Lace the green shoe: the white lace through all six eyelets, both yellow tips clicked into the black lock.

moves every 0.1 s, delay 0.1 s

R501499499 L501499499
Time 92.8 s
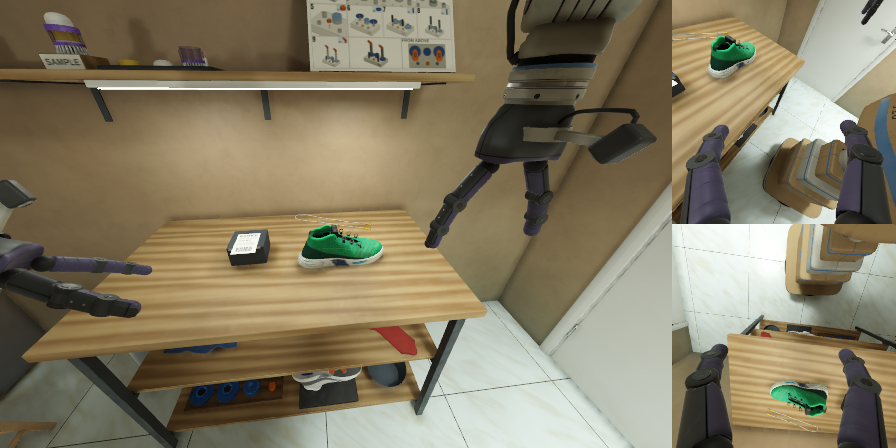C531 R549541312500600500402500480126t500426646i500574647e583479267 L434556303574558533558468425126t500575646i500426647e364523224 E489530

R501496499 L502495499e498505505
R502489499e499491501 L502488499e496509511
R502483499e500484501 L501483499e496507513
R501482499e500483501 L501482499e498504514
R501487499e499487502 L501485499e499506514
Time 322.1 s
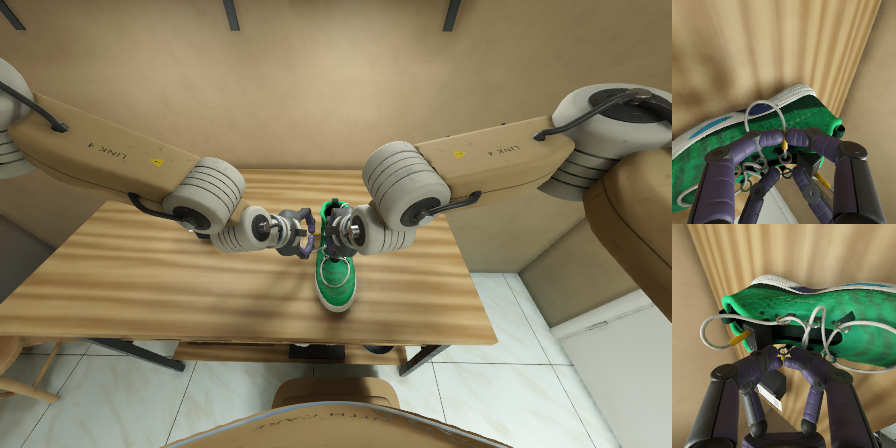C549 R497602332469576557496559419013t500485646i500514647e568531303 L487609337535574557503438579001t500509630i500492631e418521300 E500548

R499501501 L508496497
R499501501 L508496496
R500501500 L508496496i500507496
R500501500 L507496497
R500501500 L505497498
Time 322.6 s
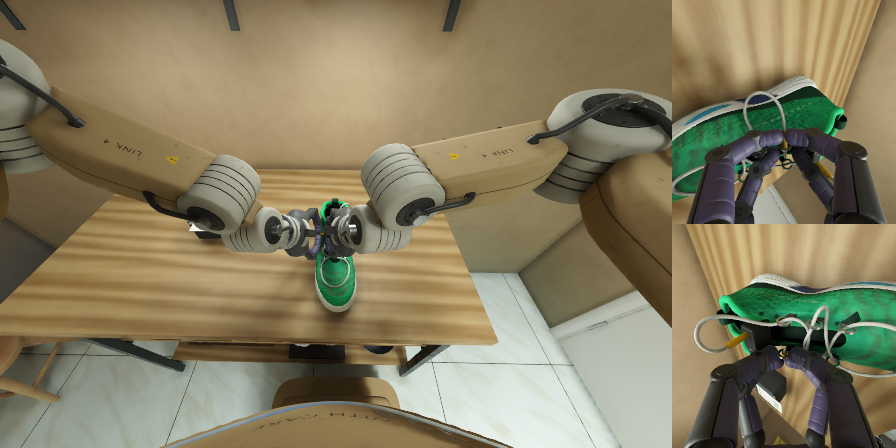C549 R497603333469576557496559419013t500485646i500514647e567532303 L491607336534575557502439579001t500509630i500492631e424520300 E500548

L504498498
R500499500
hold
R500499499
hold
hold
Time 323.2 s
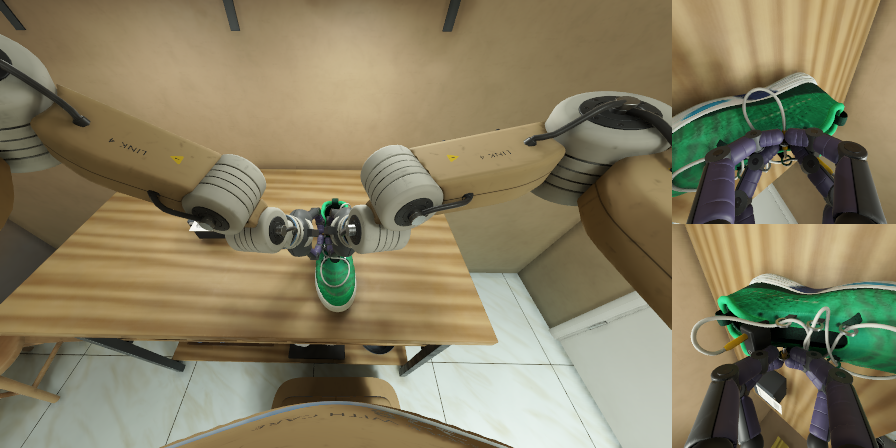C549 R496604333469576557496559419012t500486646i500514647e567532303 L492607336534575557502439579001t500509630i500492631e425520301 E500548

Rt500504500i500495500
Rt500505500
Ri500495500
Rt500505500i500495500
Rt500501499i500498499
Rt500505498i500493497
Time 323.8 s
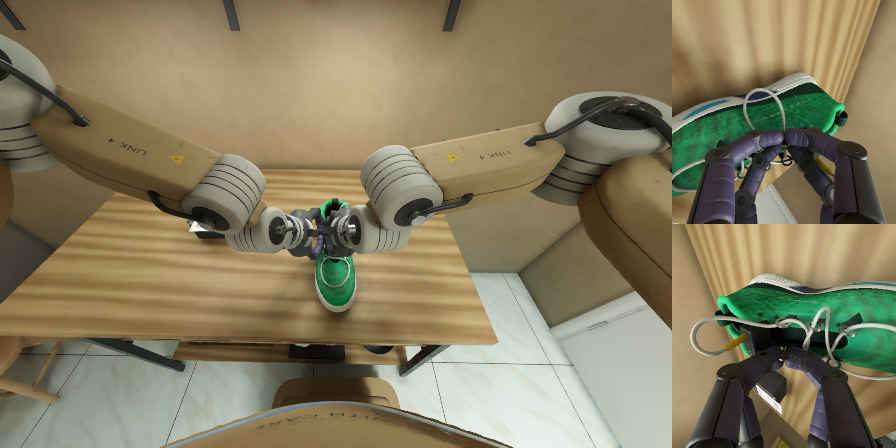C549 R496604333469576557496559419004t500490647i500510647e567533303 L492607336534575557502439579001t500509630i500492631e425520301 E500548

Rt500507497i500489495
Rt500507497
Rt500504498i500493497
Rt500503499i500495498
hold
hold
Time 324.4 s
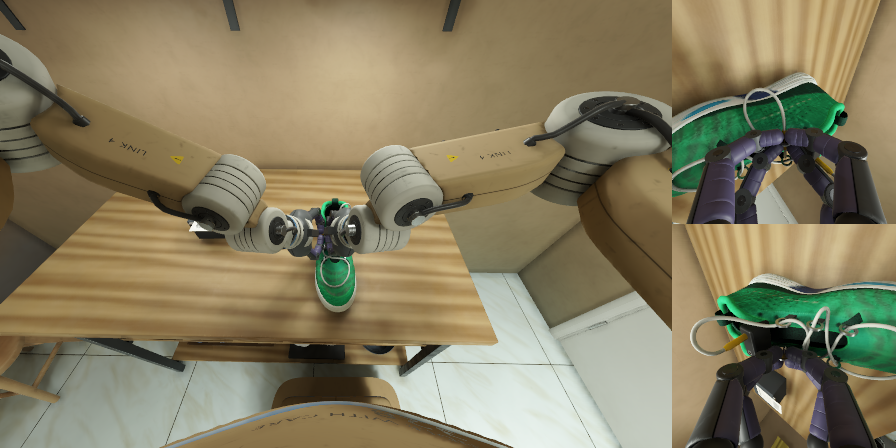C549 R496604333469576557496559419003t500490646i500510647e567533303 L492607336534575557502439579001t500509630i500492631e425520301 E500548

Rt500505498i500493497 Lt500497498i500505497
Rt500506498i500492497 Lt500501498i500500498
Lt500505500i500495500
Lt500507500i500493500
Li500493501
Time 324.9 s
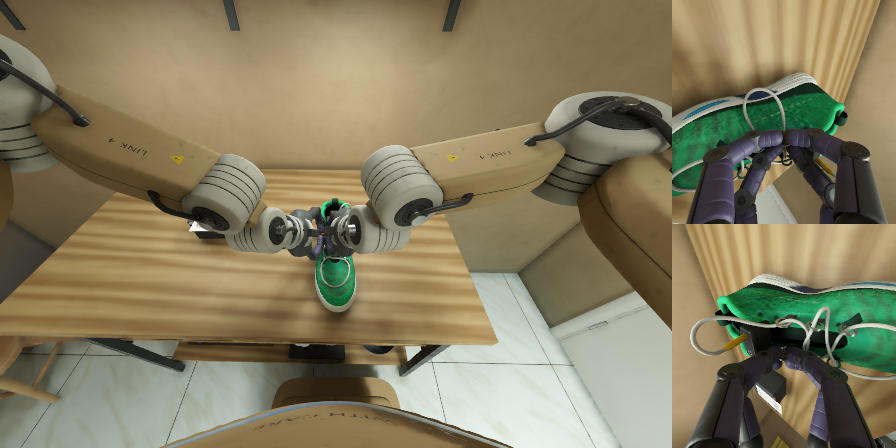C549 R496604333469576557496559419002t500491646i500510647e567533303 L492607336534575557502439579005t500512630i500490630e425520301 E500548

hold
Li500496500
Li500497500
L500498498
hold
R501498499 L499497498
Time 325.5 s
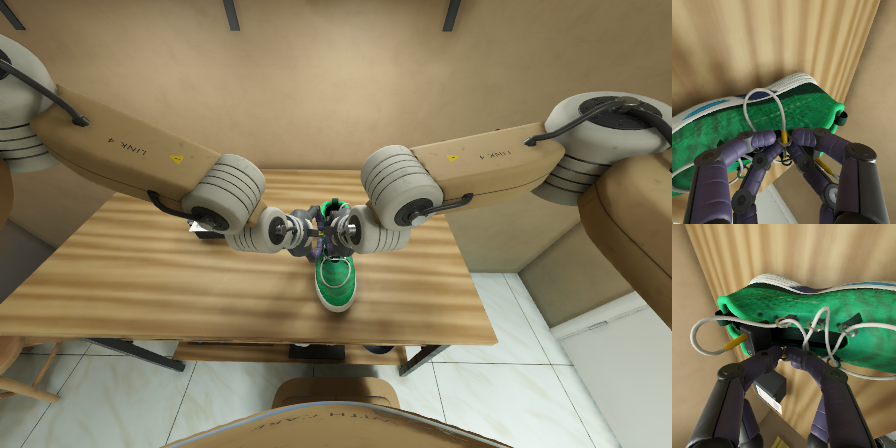C549 R496604333469576557496559419002t500491646i500510647e567533303 L492607336534575557502439579016t500516630i500483630e425520300 E500548

R502498498 L498496497i500501500
R505497497500501501500 L496496497
R507496497e508496499 L494495497
R508496496500500501500e509496500 L491495497
R508496496 L489496497
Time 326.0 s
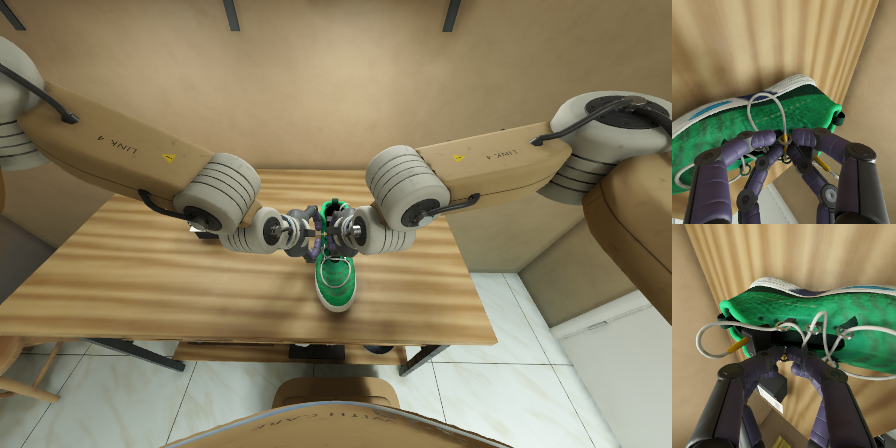C549 R498604333469576557495559419002t500491646i500510647e569533303 L491607335534575557502439579016t500516630i500484630e424519300 E500548

R509497496 L489499498
R508494497 L491497499
R510495496499500500500 L494498498501500500500
R510494495 L498496496502501499500e496499499
R511492496499501499500 L501492492503502497500e493498498
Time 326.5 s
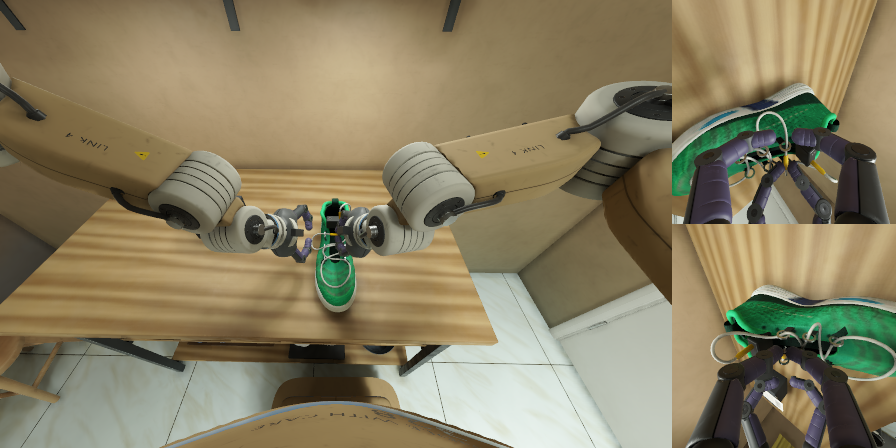C549 R503602331468576557494558419002t500491646i500510647e574530303 L485605334534574558502438579016t500516630i500484630e418518299 E500548

R511490495498502499500e505488498 L502488488506504495500
R511488494497502499500e504481496 L503487485508505494500
R511487495497502498500e504479495 L504486484508505493500
R511488495496503498500 L507486485508505493500
R512489496494503499500 L510487489507505495500
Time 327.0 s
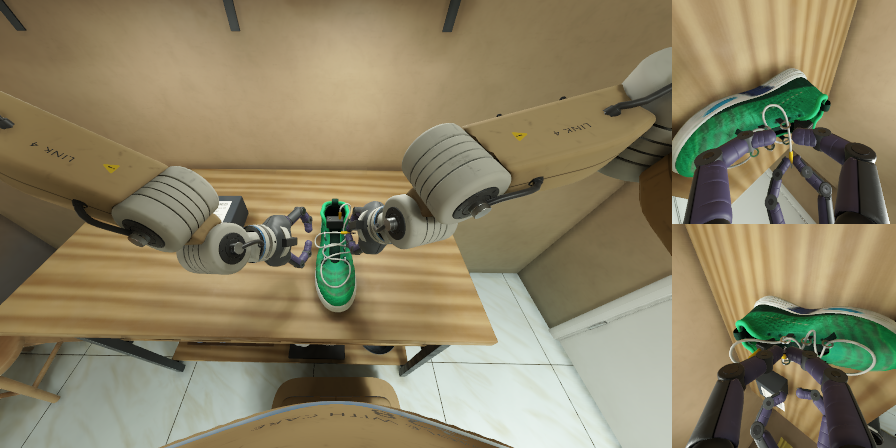C549 R509597329471578555493555417002t500491646i500510647e577522301 L487599329545564562502430571016t500516630i500484630e412519298 E500548

R513490497492502500500 L513490494506504497500
R514490498491502501500 L518492497506504498500
R513490498490502502500 L520494499505504499500
R513490498490502502500 L519494500504503499500
R512492498489500503500 L519493500504503499500
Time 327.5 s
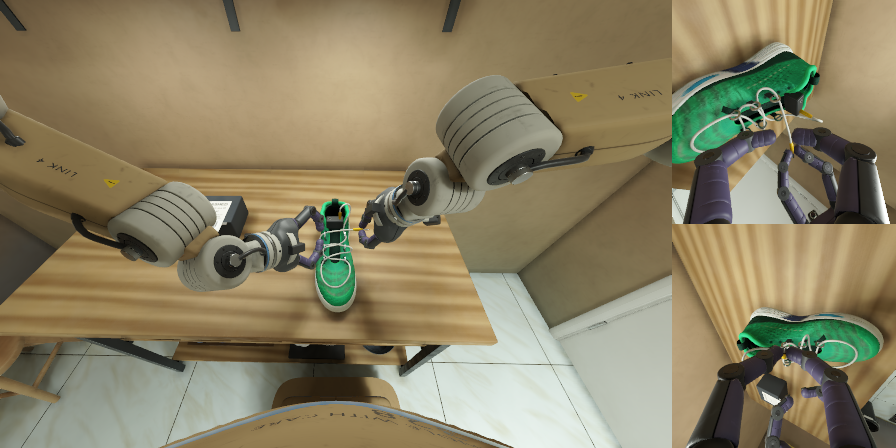C549 R516592328473586544489542410002t500491646i500510647e586518299 L494595326553554565503422562016t500516630i500484630e411524299 E500548

R510494500488498506500 L519493500505503500500e513501502
R507496502487496512500 L520493500505503500500e514503503
R504499503486493519500 L520493500505504499500e510504503
R502501505487491523500t500506497i500491496 L519494500505504499500e509503502
R501502506488491525500t500507496i500489495 L519494500505503500500e512504502
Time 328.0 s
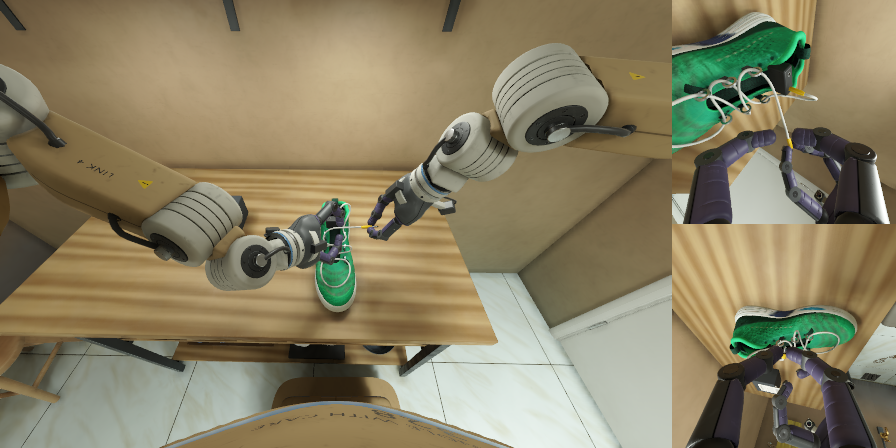C549 R520590328455587521489518402002t500491646i500510647e602525295 L505592327557548566506417555016t500516630i500484630e419525301 E500548

R500502504490492522500t500508496i500487494 L515494499504502500500
R500501502493494515500t500509496i500485494 L510495499502502499500
R499500501497497508500t500508497i500487495 L505496499
R498500500498499504500t500505498i500492497 L501497499501501500500
R498499499499500502500
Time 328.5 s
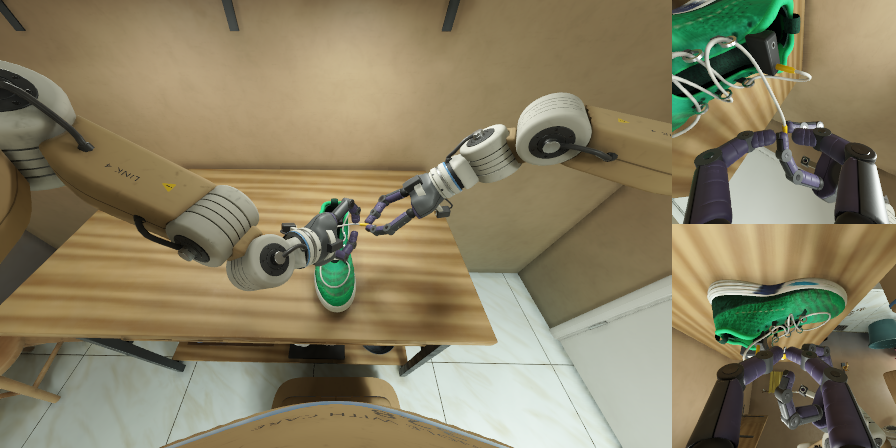C549 R519590330428570501499500400001t500491646i500509647e611537291 L512590328560544566508414551016t500516630i500484630e423526302 E500548

R499499499500500501500
hold
hold
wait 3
R498499498 L499498498
R497499498
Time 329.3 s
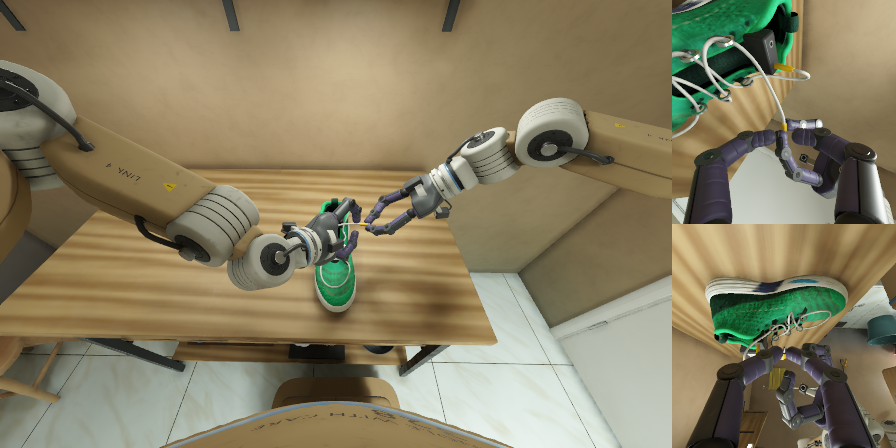C549 R519591330427568500499499400002t500491646i500509647e611538291 L512590328561544566508414550016t500516630i500484630e423526302 E500548

hold
L499498499
hold
hold
L500499500
L501500501500500499500
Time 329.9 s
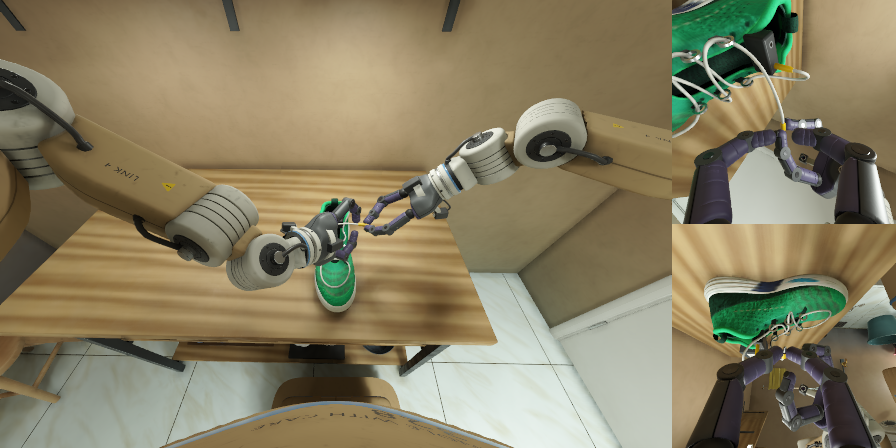C549 R519591330427568500499499400002t500491646i500509647e611538291 L512590328561544566508414550016t500516630i500484630e423526302 E500548

L503502503500501499500
L505503505
L505504505500501500500
L505503505500502499500
L504501504
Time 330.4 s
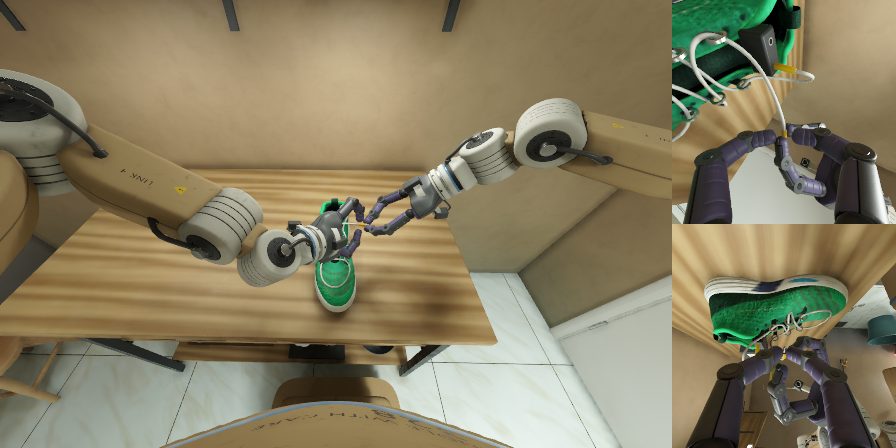C549 R519591330427568500499499400002t500491646i500509647e611538291 L515592330562544565509414550016t500516630i500484630e423528302 E500548

L501501502
hold
L500499499
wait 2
Lt500495500i500505500
hold
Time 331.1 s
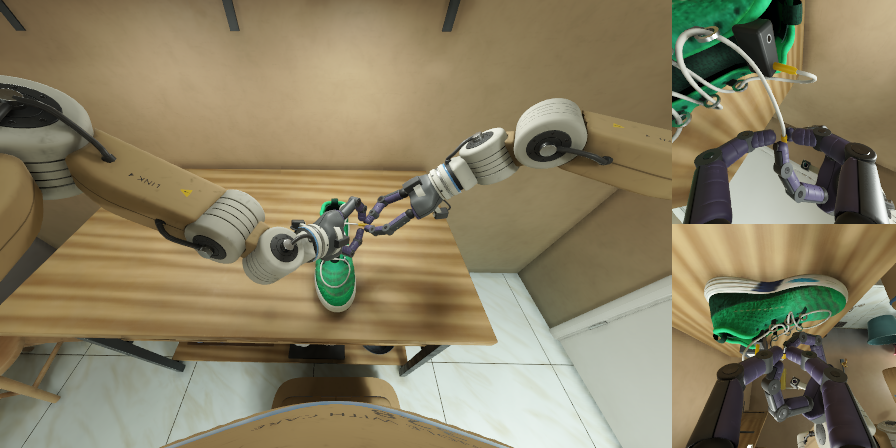C549 R519591330427568500499499400002t500491646i500509647e611538291 L516593332563543565508414550016t500516630i500484630e423530302 E500548

hold
Lt500497500i500505500
Lt500497500i500505500
Lt500497500
Lt500500499i500501499
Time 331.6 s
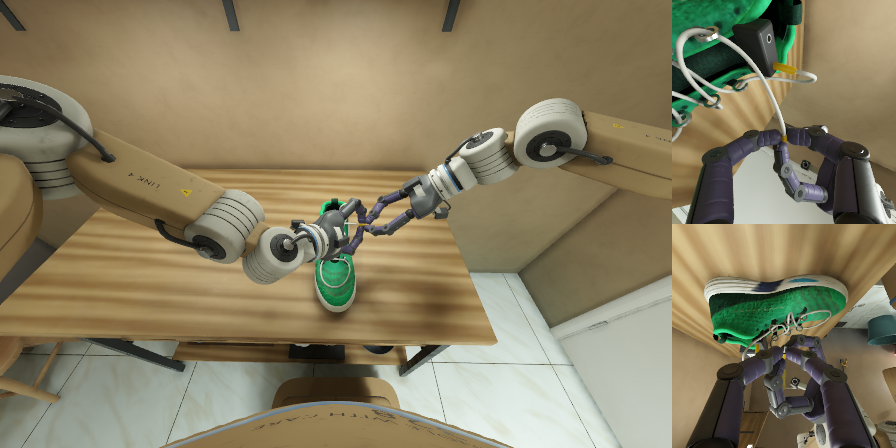C549 R519591330427568500499499400002t500491646i500509647e611538291 L516593332563543565508414550004t500511630i500490631e423530302 E500548

Lt500499498i500504497
Lt500497497i500507495
Lt500496497
Lt500495498i500507497
Li500507497
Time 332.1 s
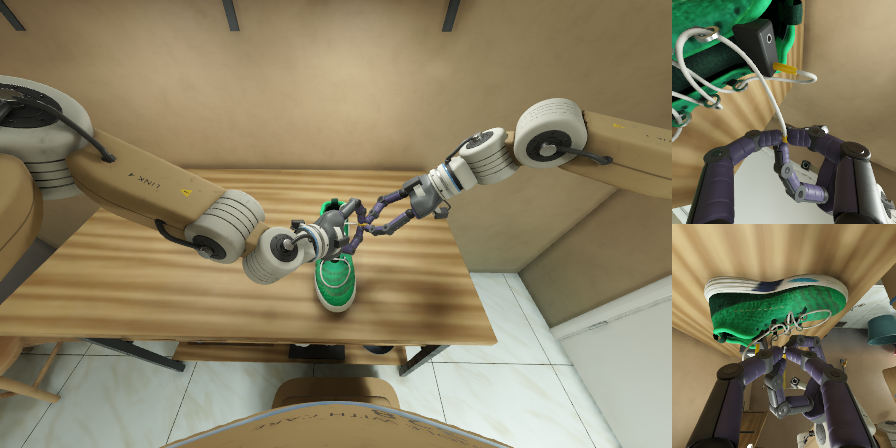C549 R519591330427568500499499400002t500491646i500509647e611538291 L516593332563543565508414550002t500510629i500491630e423530302 E500548

Lt500496498
hold
Li500508496
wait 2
Rt500503499i500496498
Rt500501500i500499500
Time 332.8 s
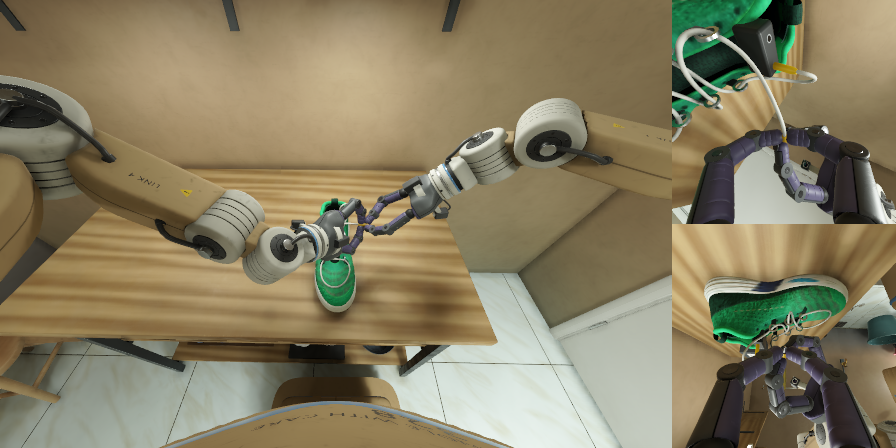C549 R519591330427568500499499400002t500491646i500509647e611538291 L516593332563543565508414550002t500510629i500492630e423530302 E500548

Rt500498500i500502500
Rt500496500i500504500
Rt500489499i500510499
Rt500477499i500522499
Rt500478500i500522500
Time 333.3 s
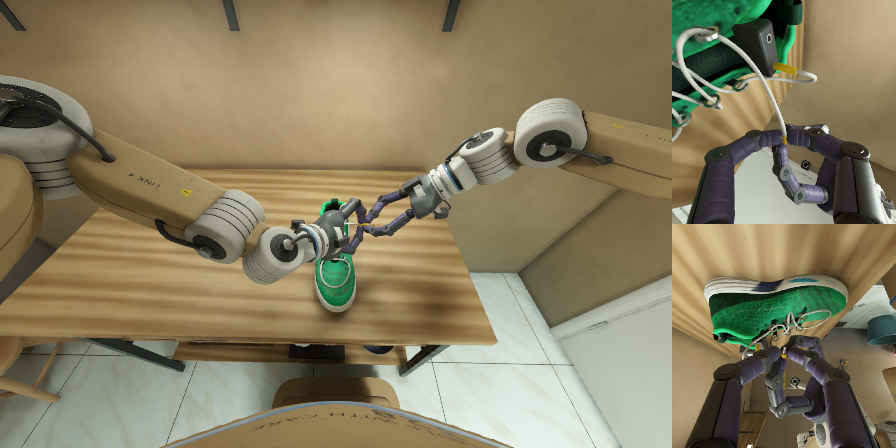C549 R519591330427568500499499400011t500486646i500514647e611538291 L516593332563543565508414550002t500510629i500492630e423530302 E500548

hold
hold
hold
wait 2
R500498499
R501498499
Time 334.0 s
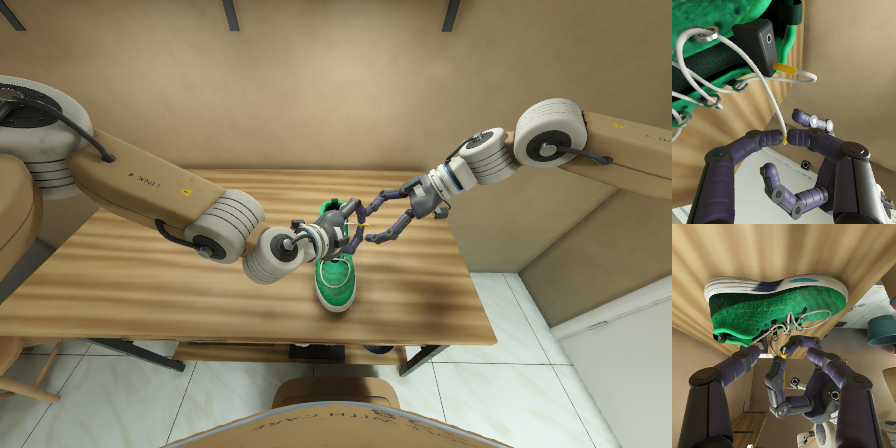C549 R519591330427568500499499400054t500464646i500535647e611538291 L516593332563543565508414550002t500510629i500492630e423530302 E500548

R504498499
R507497498
R509495498 L498498499501501502500
R510494499 L497498499504503505500
R509495499 L496497500507507510500
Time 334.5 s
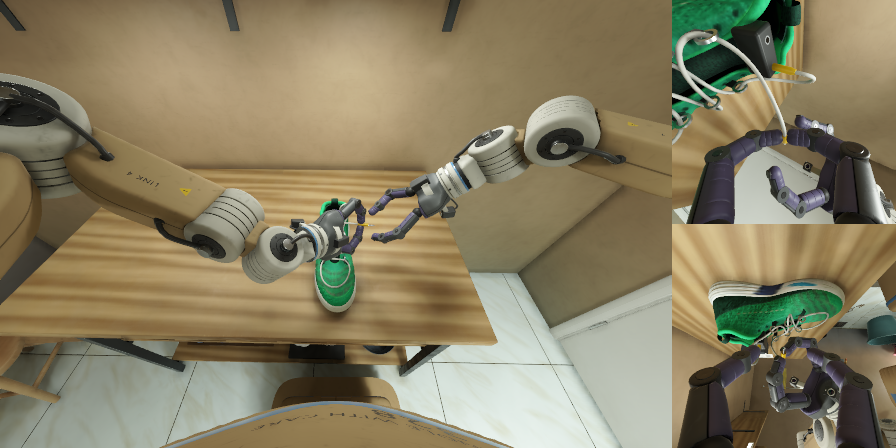C549 R522589330427568500499499400055t500464646i500535647e613538290 L515593332563544564511413548002t500510629i500492630e423529302 E500548

R506497499 L494497501511510516500
R502497499 L491497501515513520500e504476495
L490496501517516523500e500480495
L490495502518517524500e495487496
L489495502518518525500e495485495
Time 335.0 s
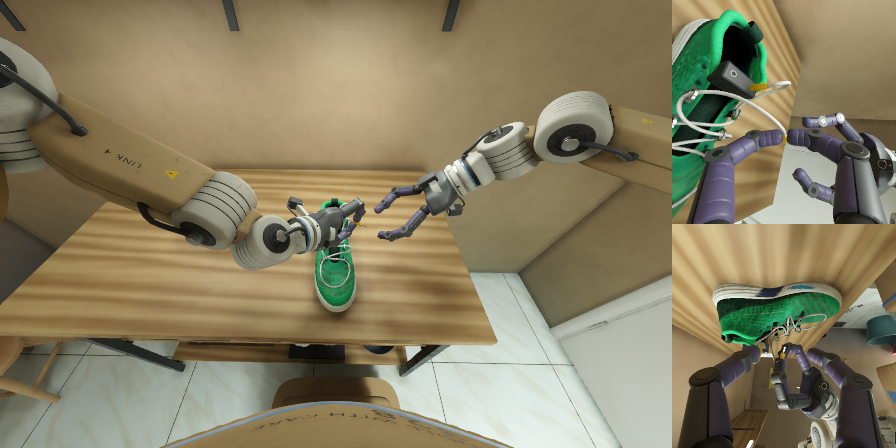C549 R525588330427568500499499400055t500464646i500535647e615537289 L512592333562549561549415519002t500510629i500492630e424520301 E500548

L489496502518519525500e493489496
R500499498 L490496502518520524500e493491496
L490496502517520523500e493492496
L490495502517520524500e492492496
L490495502517521523500
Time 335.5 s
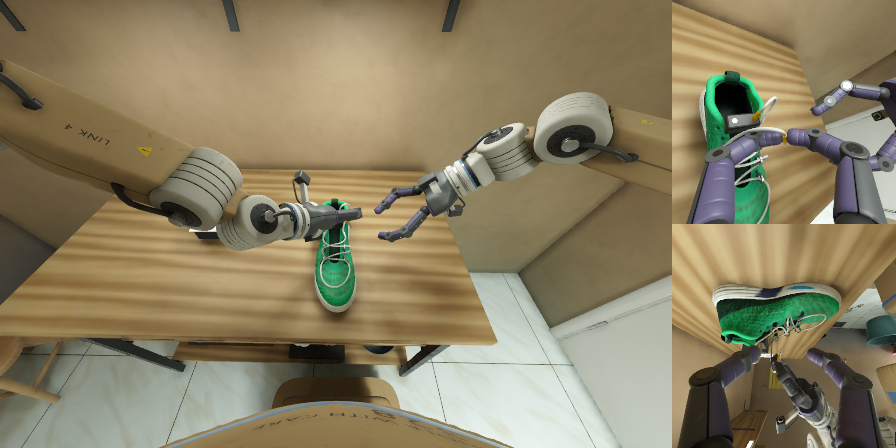C549 R525589330427568500499499400055t500464646i500535647e615537288 L506590334559557557580448470002t500510629i500492630e420514298 E500548

L490495502517522523500e492495496
R498499499502501499500 L490497503516520521500
R495499500504503497500 L490497505514518518500
R492499500508506493500 L491499506510514513500
R489500501513510489500 L492501509506509508500e490508502
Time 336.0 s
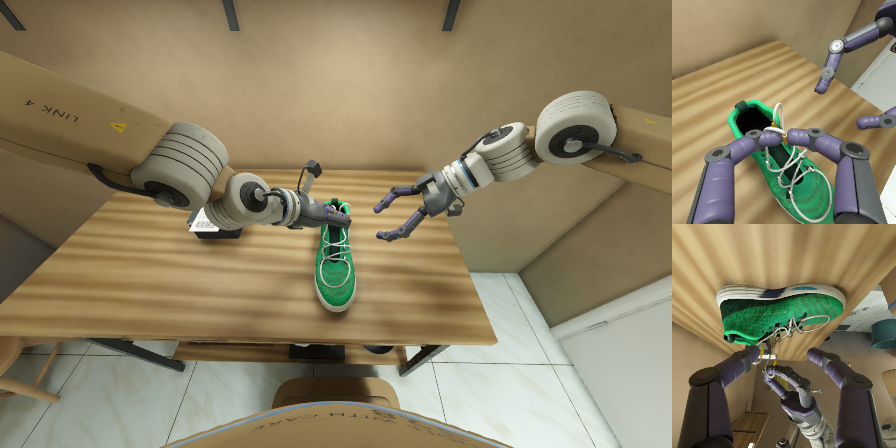C549 R524589330429570505496503400055t500464646i500535647e615537288 L501589337556563553573493432002t500510629i500492630e417509296 E500548

R486501501516512488500 L492502511503505504500e489512503
R485501501517513488500 L492502511e493512503
R488500501515511490500 L495502508
R493499501510507494500 L497501505
R496499500506504496500 L499500502
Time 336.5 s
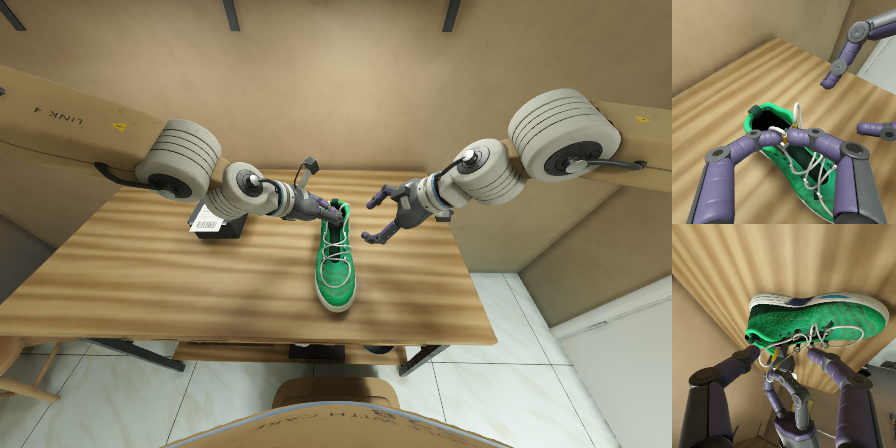C549 R518590332448576538480532408055t500464646i500535647e608532293 L498591342556564552568499427002t500510629i500492630e413513296 E500548

R498499499503502498500
hold
hold
L499499499501500500500
hold
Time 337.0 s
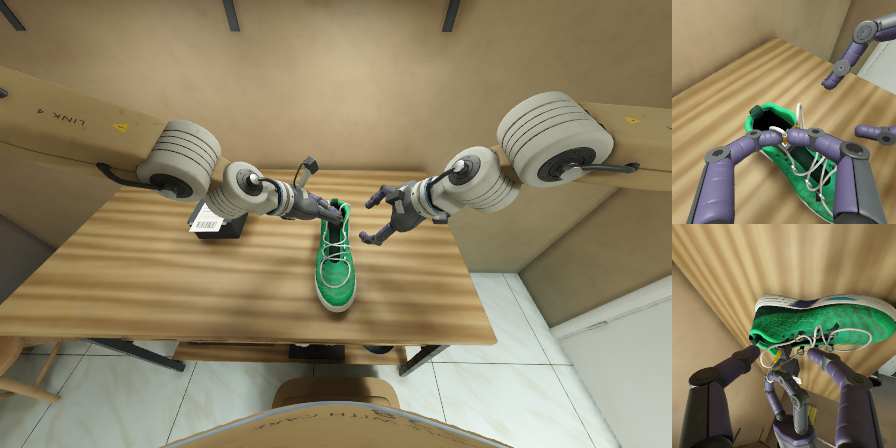C549 R518590333451576543478536410055t500464646i500535647e605530295 L498591343556564552568499427002t500510629i500492630e413514296 E500548

hold
L500498499
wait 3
Rt500506500i500494500 L500500499
Rt500501500i500498500 L500501499500500501500
Rt500505499i500492499 L499503500
Rt500505500i500495500 L499504500
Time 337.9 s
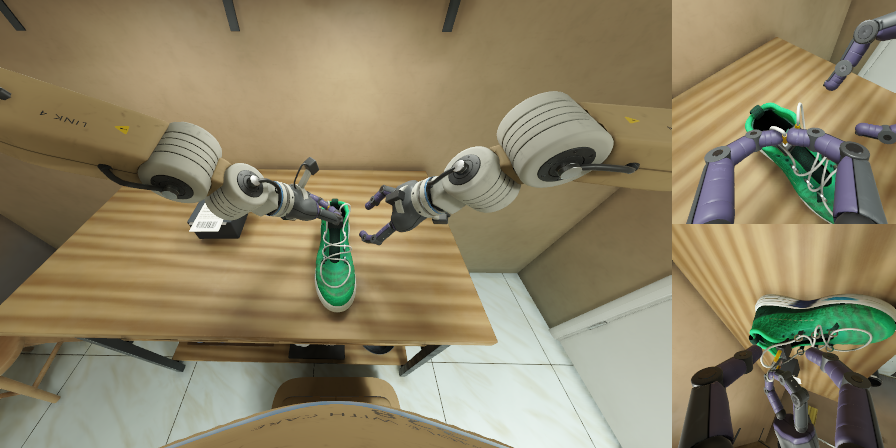C549 R518590333451576542478536409049t500467646i500532647e605530295 L498592343556564552568500427002t500510629i500492630e413514297 E500548

Rt500505500i500495500 L500503499
Rt500504500i500496500 L500502498
Ri500499500
Rt500504499i500495499
Rt500503500i500497500
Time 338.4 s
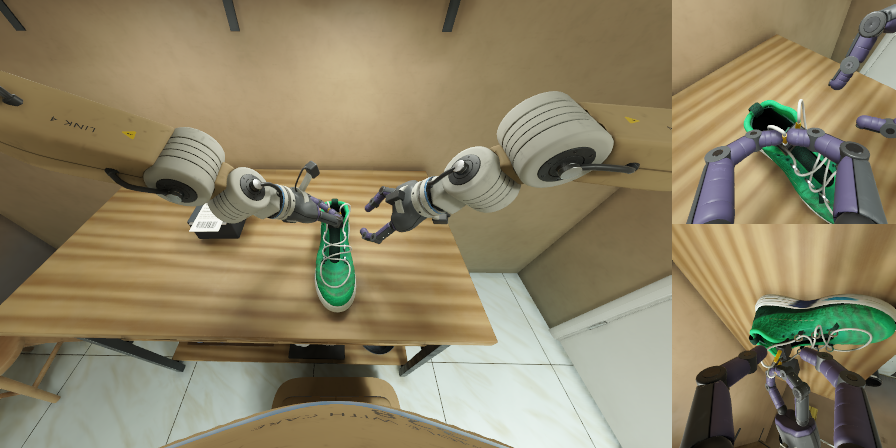C549 R518590333451576542478536409037t500473646i500527646e605530295 L498594343556564552568500427002t500510629i500492630e413515297 E500548

Ri500495499
Ri500500501
Rt500502500i500496500
Rt500500501i500501501 Lt500492496i500512493
L499500499t500489494i500516490
Rt500499500 L500502499i500516489
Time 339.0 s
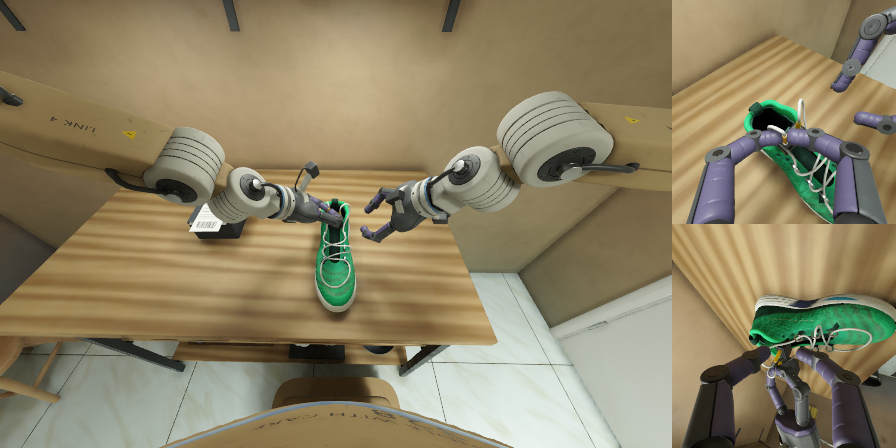C549 R518590333451576542478536409030t500476646i500522646e605530295 L498594343556564552568500427001t500510629i500492630e413515297 E500548

L500504499i500517489
L499505499t500490494
L499506499
L499505499
L499506499
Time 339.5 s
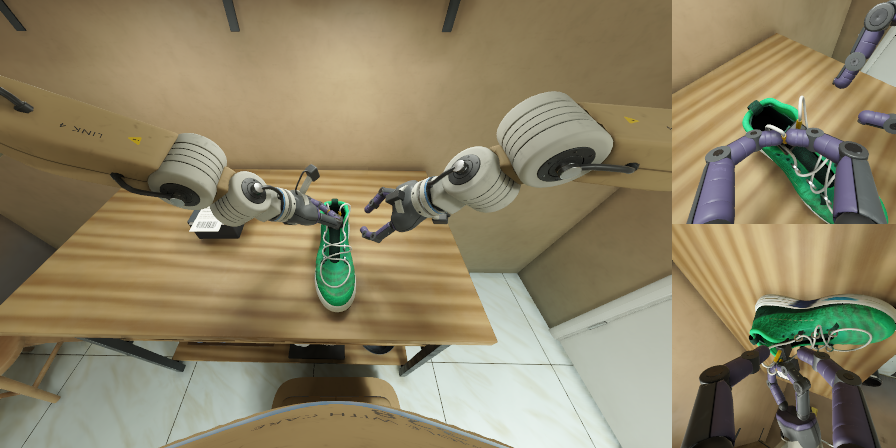C549 R518590333451576543478536409031t500475646i500523647e605531295 L498596343556564553568500427000t500509629i500492629e413517298 E500548

L499507499
L499508498
hold
R499498499
L499501499
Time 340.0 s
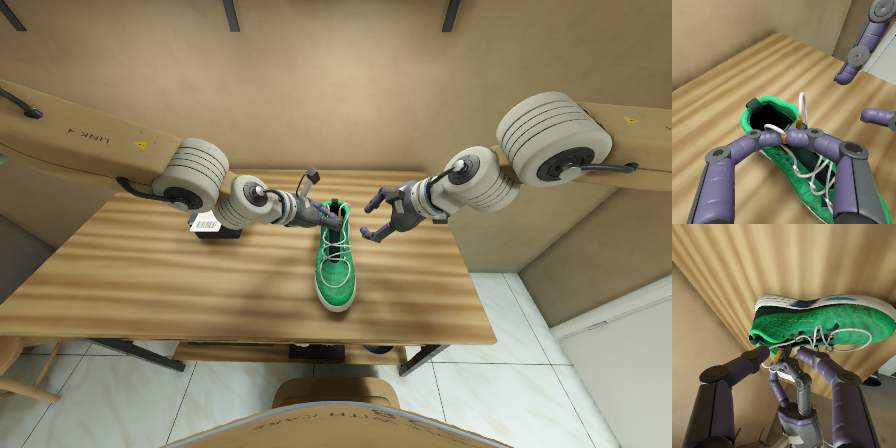C549 R518590333451576542478536409031t500475646i500523647e605531295 L498597344556564553568500427000t500509629i500492629e413518298 E500548

L499499499
L499497499
L499496499
hold
hold
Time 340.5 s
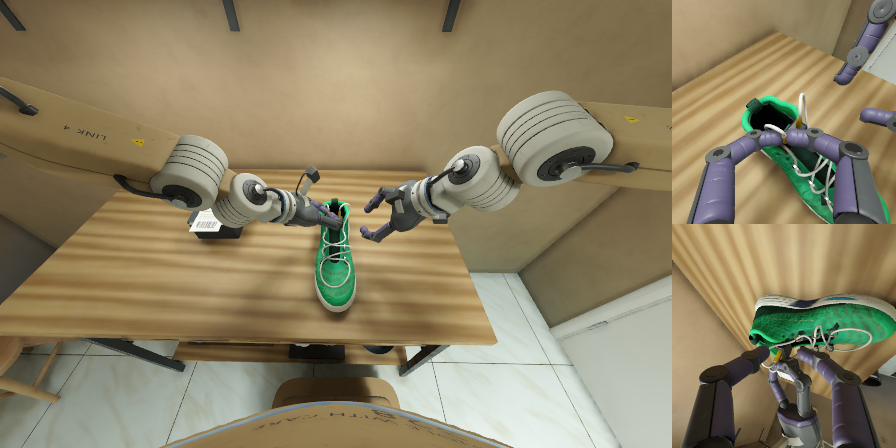C549 R517590333451576542478536409031t500475646i500523647e605530295 L498597343556565552568500427000t500509629i500492630e413518298 E500548

L500497498
hold
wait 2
Lt500492494i500514491
Lt500501499i500503496
Lt500511501i500489500
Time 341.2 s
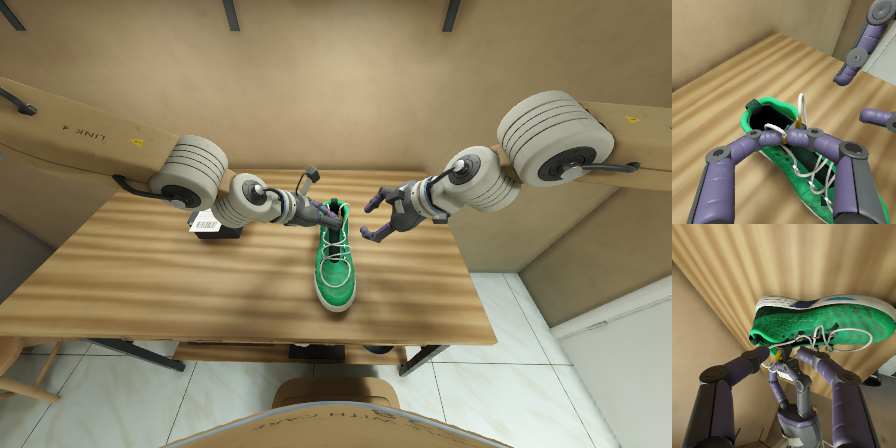C549 R517590333451576543478536409031t500475646i500523647e605530295 L498596343556564552568500427000t500509629i500492630e413518298 E500548

Lt500515501i500484501
Lt500514501i500482502
Lt500507500i500490501
Li500494501
L499499500i500496501
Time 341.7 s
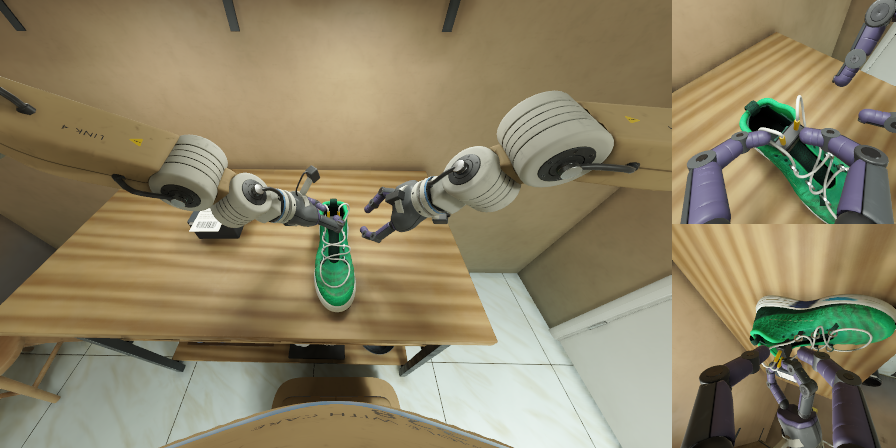C549 R517590333451576543478536409031t500475646i500523647e605530295 L498596343556564552568500427031t500525630i500478630e413517298 E500548

Lt500499500
Li500496501
L499498499
L498498498
L497496496
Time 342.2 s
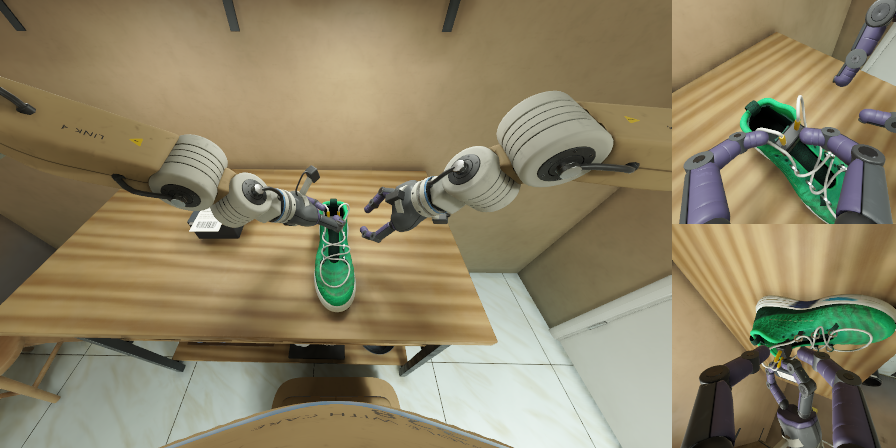C549 R517590333451576542478536409031t500475646i500523647e605530295 L498596343556564552568500427032t500524630i500476630e413517298 E500548

L495493495
L492490493i500498501
L489487489
R502498498500500499500 L488486488497498498500i500499501
R507497498501499498500 L488486490493495495500i500502500
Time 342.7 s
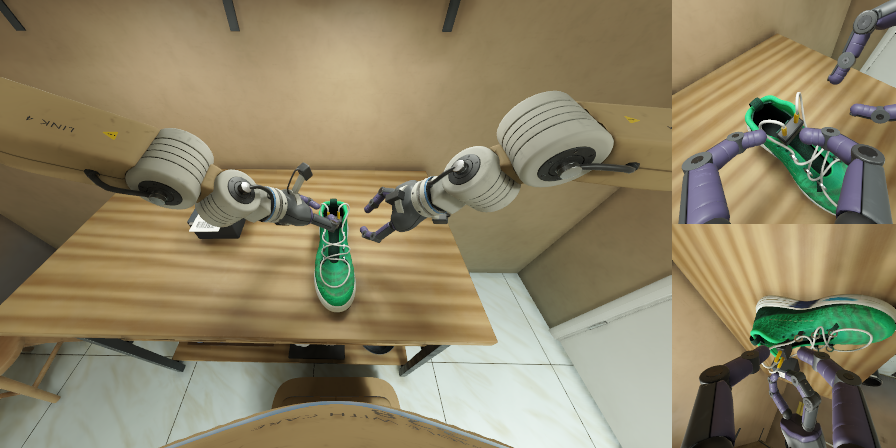C549 R517590333451576542478536409031t500475646i500523647e605530295 L494592340556564552568500427034t500524630i500474631e409514295 E500548

R513496497501498497500 L488487492486490492500
R520496496501496496500 L490490496478484488500
R526495496501495495500 L493494499472479485500e493498496
R531493496501494495500 L494496503468474484500
R532493496501494494500 L494498504465472484500
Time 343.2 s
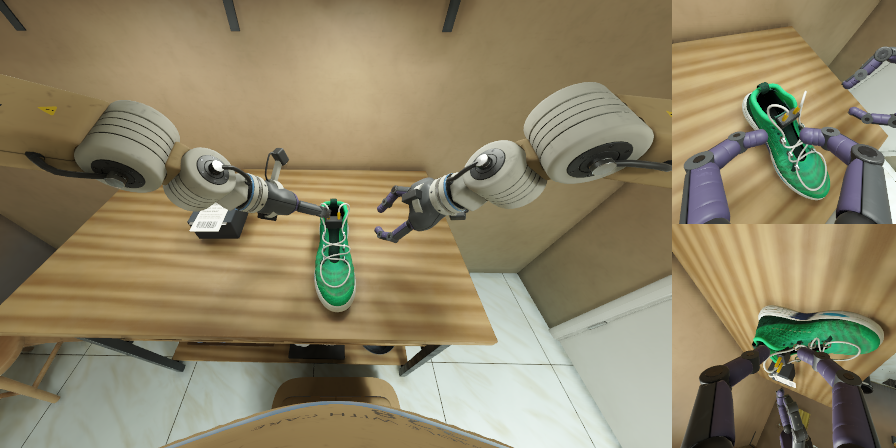C549 R526589332454578541485539409032t500475646i500523647e611529291 L489587337557569544580466451032t500524630i500475631e402511291 E500548

R530494495501494494500 L495498503464471485500
R526494496501495495500 L497498503465470486500
R520495497501496496500 L500500503465469488500
R513497497501497497500 L502501504465469490500
R506498498 L505502504464468491500
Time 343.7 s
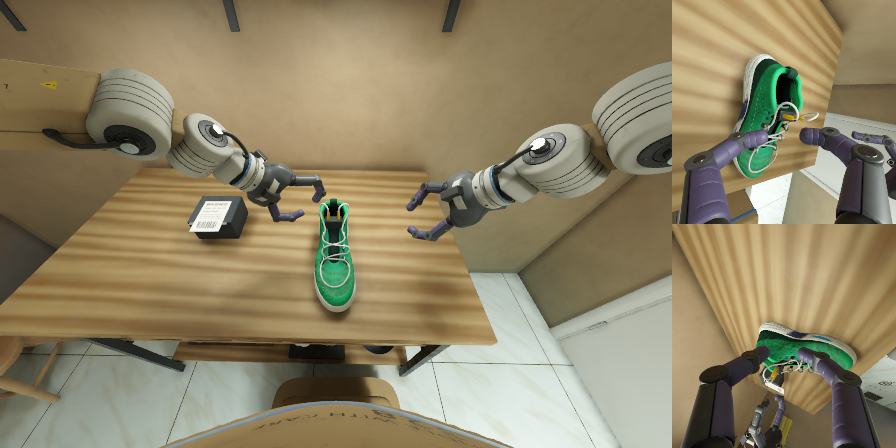C549 R541586330457581539498542409032t500475646i500523647e621528282 L487587339557578527571437531032t500524630i500475631e401515293 E500548

R501498499500500499500 L507503503465468493500
L508503503466468494500e519509510
L507503503468469496500
L506502503471472498500
L505501502477478498500
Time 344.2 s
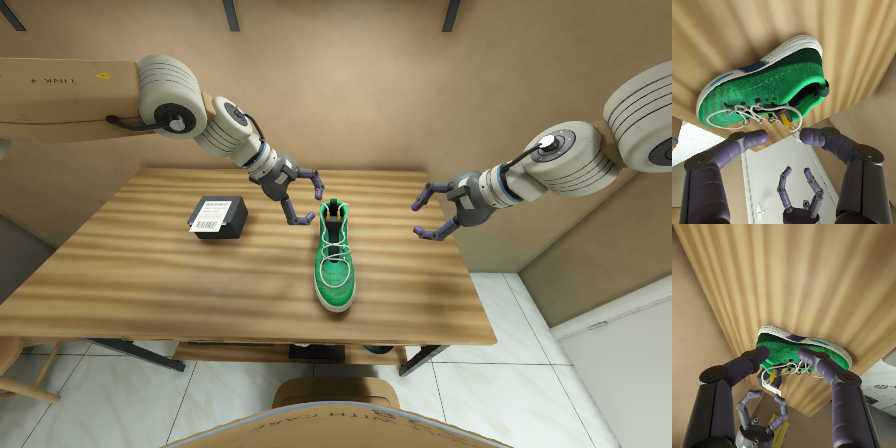C549 R543586330458582539500542409032t500475646i500523647e622527281 L490590341557582508524474594032t500524630i500476631e409520298 E500548

L503501501484486499500
L502500500491492500500
L500499499
hold
hold
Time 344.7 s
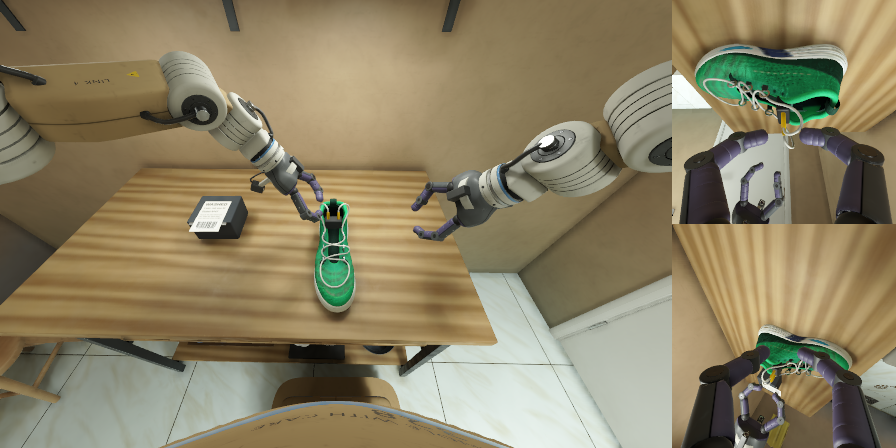C549 R543586330458582539500542409032t500475646i500523647e622527281 L492590342557582500500501600032t500524630i500476631e414523300 E500548

hold
L501502499
L504506499
L506510498
L508513498501499499500
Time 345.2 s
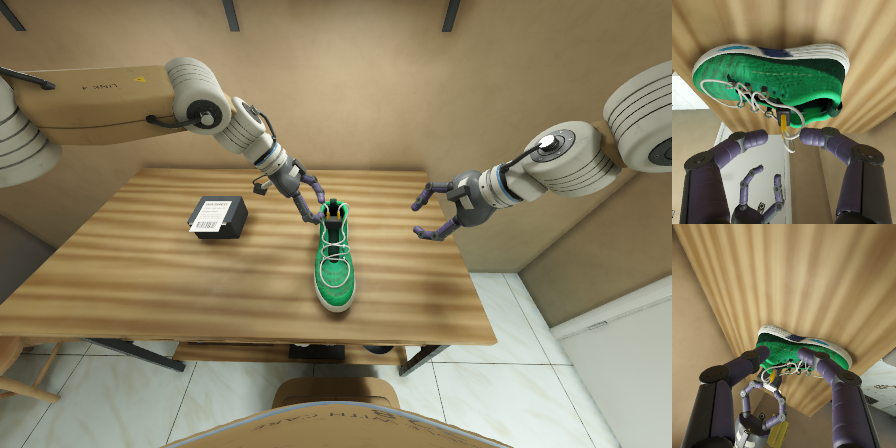C549 R543586330458582539500542409032t500475646i500523647e622527281 L494593342557582500500500600032t500524630i500476631e415524300 E500548

L509514499
L509514499500499500500
L509512498
L507510498
L505507499
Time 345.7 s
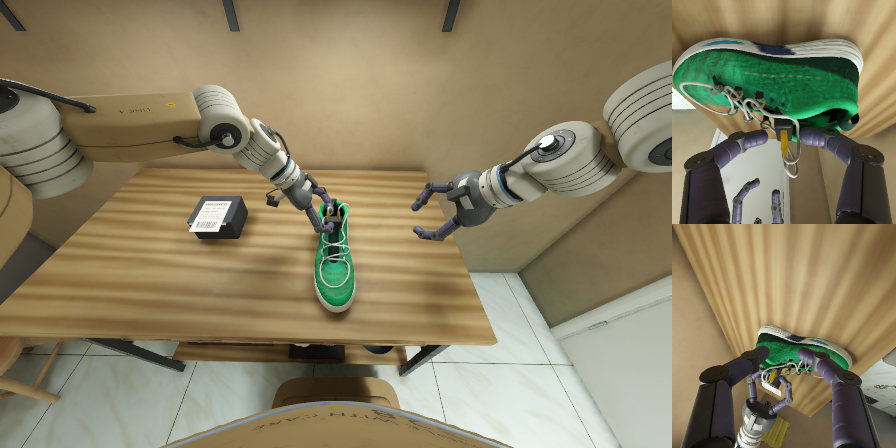C549 R543586330458582539500542409032t500475646i500523647e622527281 L499601342557582501499500600032t500524630i500476631e419529302 E500548

L502504499
L500501499
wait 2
Lt500496500i500506500
hold
Lt500496500
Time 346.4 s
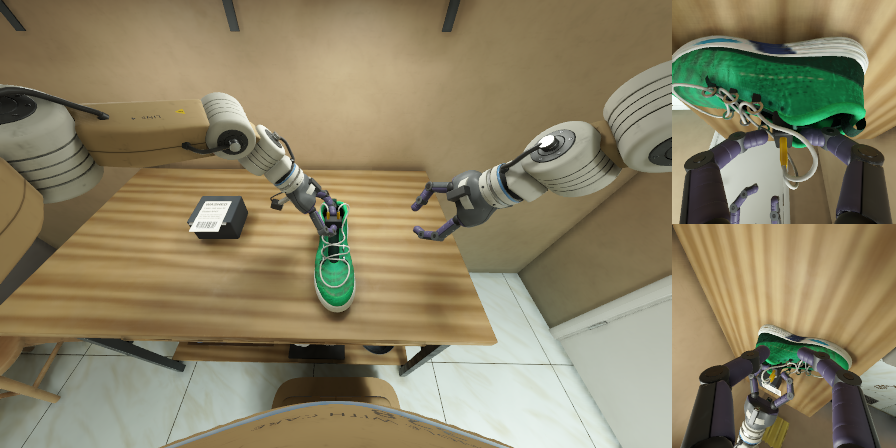C549 R543586330458582539500542409032t500475646i500523647e622527281 L500603342557582501499500600031t500524630i500476631e420531302 E500548

Lt500497500i500506500
Li500506500
Lt500497500i500506500
Lt500497500i500500499
Lt500496500
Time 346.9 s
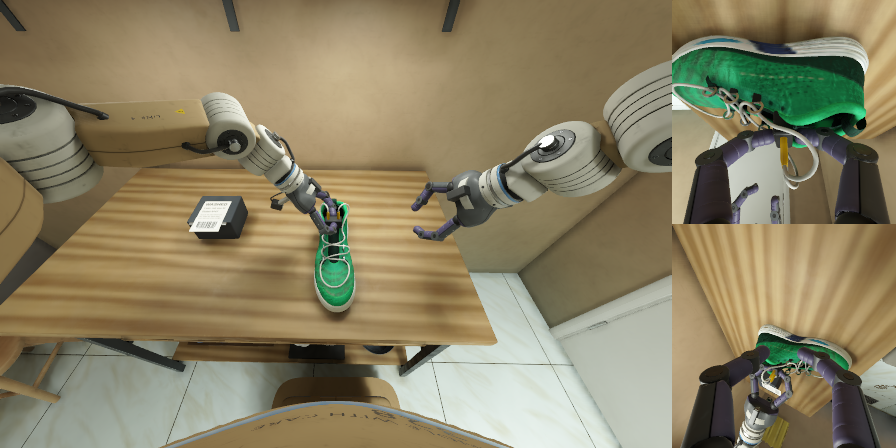C549 R543586330458582539500542409032t500475646i500523647e622527281 L500603342557582501499500600018t500519630i500484632e420531302 E500548

Lt500496500
Lt500499498i500508497
Lt500496496i500514493
Lt500493494i500519490
Lt500492495i500516491
Li500515492
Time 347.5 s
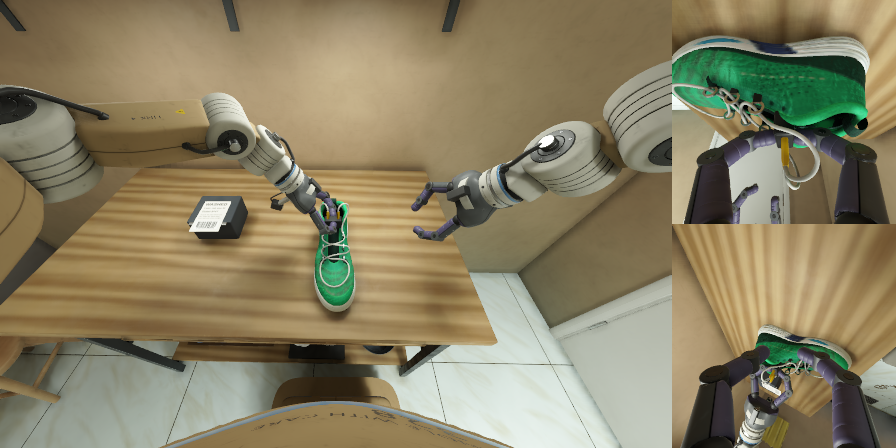C549 R543586330458582539500542409032t500475646i500523647e622527281 L500603342557582501499500600014t500516629i500486630e420531302 E500548

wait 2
L499497498
L499495498
L499492499500499500500
L498490499500497501500
L497491500499491503500
L496491501497486505500
